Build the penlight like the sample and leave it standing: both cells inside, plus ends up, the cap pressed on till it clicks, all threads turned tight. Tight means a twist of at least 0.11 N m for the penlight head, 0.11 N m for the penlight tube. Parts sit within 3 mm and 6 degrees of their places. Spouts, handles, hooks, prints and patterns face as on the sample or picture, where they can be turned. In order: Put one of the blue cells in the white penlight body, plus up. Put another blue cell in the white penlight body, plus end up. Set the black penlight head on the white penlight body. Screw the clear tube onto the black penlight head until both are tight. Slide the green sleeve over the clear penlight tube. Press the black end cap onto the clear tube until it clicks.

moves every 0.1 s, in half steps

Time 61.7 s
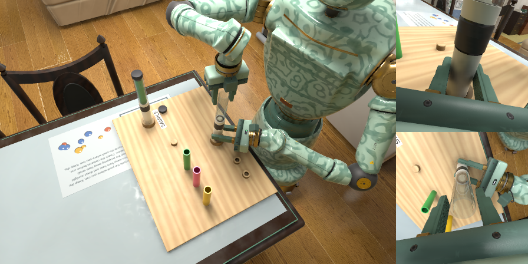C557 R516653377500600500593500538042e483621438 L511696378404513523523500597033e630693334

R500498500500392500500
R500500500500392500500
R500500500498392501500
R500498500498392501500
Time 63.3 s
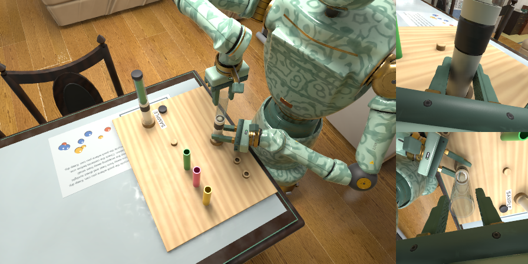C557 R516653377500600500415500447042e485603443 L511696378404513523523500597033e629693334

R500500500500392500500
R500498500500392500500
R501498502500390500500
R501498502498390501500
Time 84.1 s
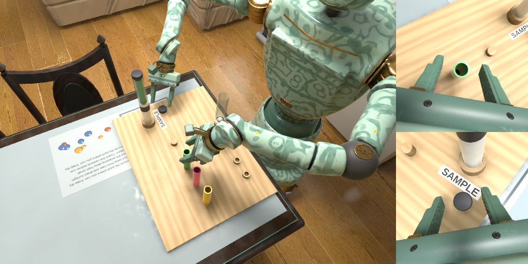C557 R462699409485582445404500526058e487637509 L487682350442580516526500596056e588634318

R500498500500500500500
hold
hold
L500500500500500500463
hold
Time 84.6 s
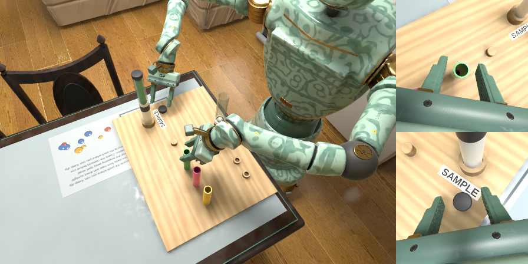C557 R462699409485582445404500526058e487637509 L487682350442580516526500596030e588634318

L501498502
hold
L503496500
L502482499
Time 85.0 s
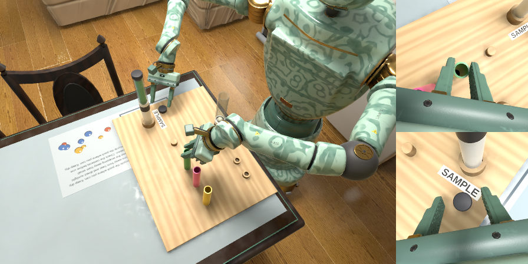C557 R462699409485582445404500526058e487637509 L487682350442580516526500596023e588634318

L501464502
L508446507
L516434511500500497500
L532424519499502496500
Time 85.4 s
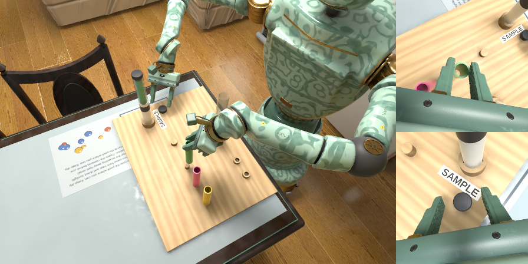C557 R462699409485582445404500526058e487637509 L489670352443581516527500596023e589628318

L543416527
L550414532500502497500
L551416534499502496500e525434496
L552416536499502496500e526430501
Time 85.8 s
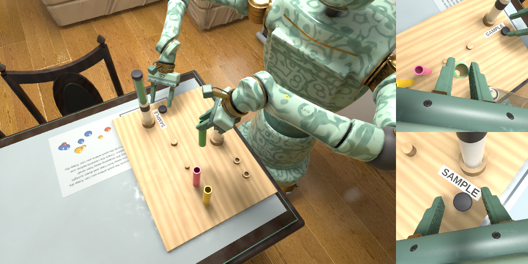C557 R462700409485582445404500526058e487637509 L500651358445582515528501596023e594615316

L553418537499502496500
L555418539499504496500
L555418539499504496500
L555420539
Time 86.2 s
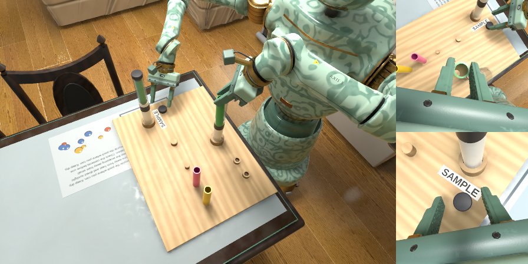C557 R462699409485582445404500526058e487638509 L512633366447583516530501595023e600602317

L553420540499502496500
L549424538e524440522
L541434537500502497500
L526452528500502497500
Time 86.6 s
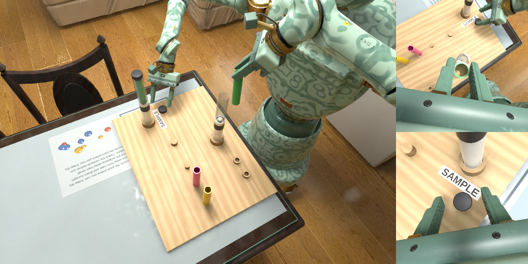C557 R462699409485582445404500526058e487638509 L522618374449584516531501595023e605590321

L511472517
L504486509
hold
hold
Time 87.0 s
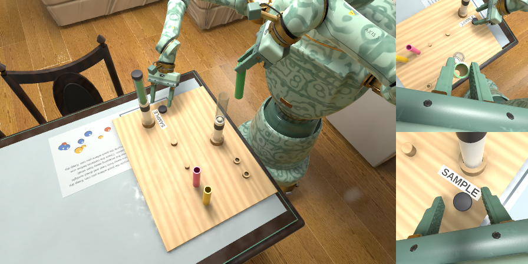C557 R462699409485582445404500526058e487638509 L523616376449585516531500595023e605587322

L500500500
hold
hold
R503506498 L491502504
R505516496 L479506509
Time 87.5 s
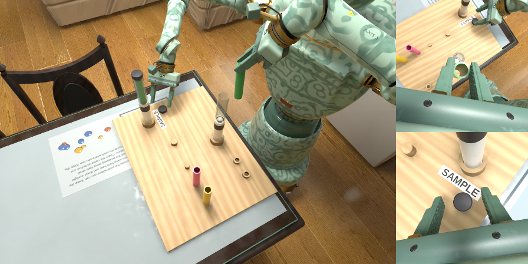C557 R463700409485582445404500526058e486638509 L522616376450585516531500595023e604587323

R504530495 L464510512
R502538496 L456512515497500500500
R502532499 L464514512
R501520502 L479514509
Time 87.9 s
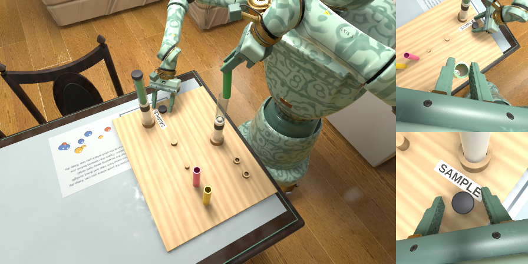C557 R463707408485582445404500526058e486640507 L513619379450585515531501595023e597589327

R503508500 L495518504502500506500
L504526499503500508500e511514482
L510534497504500509500
L513536498504500512500
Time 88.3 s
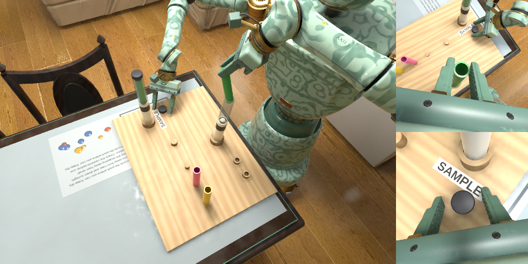C557 R463708408485582445404500526058e486641506 L513623379445582517531501595023e598591323

L512560499
L503580498
L499586498
L500582500
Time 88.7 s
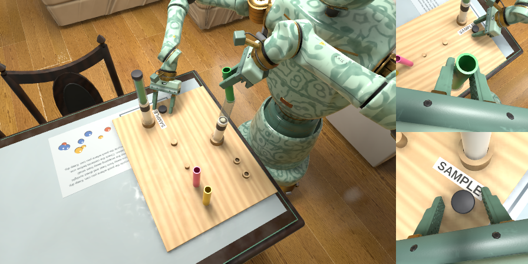C557 R463708408485582445404500526058e486641506 L514635379442580518531501595024e599598319

L503566500499502498506e494524492
L500550500e495514496
L500524500e494510499
L503508500
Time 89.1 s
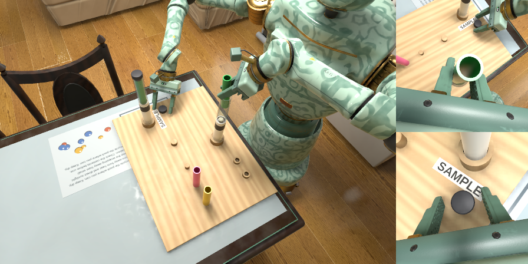C557 R463708408485582445404500526058e486641507 L514644379442579518532501595023e598602317

hold
hold
hold
hold
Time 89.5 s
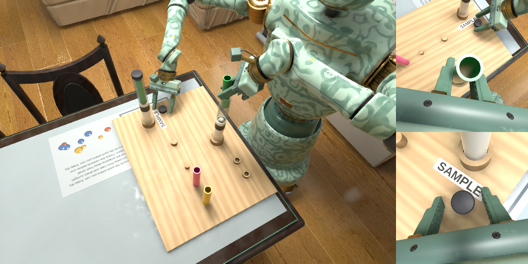C557 R463708408485582445404500526058e486641506 L514644379442580518532501595023e598603317

hold
R500498500500500500462 L503502500499500498533
hold
hold
